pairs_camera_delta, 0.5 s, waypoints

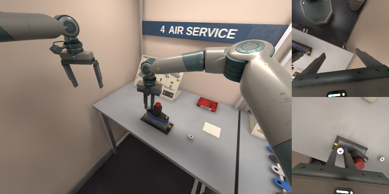R 19 64 666, 0 80 60, 93 22 -30, 27. L -304 -64 566, 0 80 60, -100 -4 5, 128. Base. Camera 1403, 0 -80 -60

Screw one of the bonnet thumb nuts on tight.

R: rotation rx=-0.1 ry=+52.9 rz=+40.1 grip=-26 | L: position x=+0 y=+0 z=+0 rotation rx=+0.1 ry=+0.0 rz=+0.0 | base forward=+0 left=+0 turn_left=+0.0
